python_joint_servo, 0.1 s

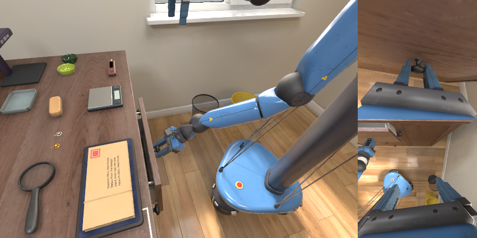R joints -25 51 66 2 -115 150, 637 56 1138, 3 5 -100, 83 -56 0, 94. L joints 21 4 54 -51 -18 -109, 505 433 738, 57 47 -67, 71 -70 11, 34. Torso joints 781. Camera 252 754 1374, 30 -61 -73, -87 -48 4
right.servo_j([-0.442, 0.897, 1.158, 0.033, -2.000, 2.616])
right.gripper.move(0.094)
left.servo_j([0.358, 0.075, 0.944, -0.890, -0.320, -1.904])
left.gripper.move(0.034)
torso.move(0.781)

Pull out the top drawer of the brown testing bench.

right.servo_j([-0.443, 0.894, 1.164, 0.032, -2.002, 2.617])
left.servo_j([0.293, -0.058, 1.102, -0.867, -0.378, -1.896])
left.gripper.move(0.001)
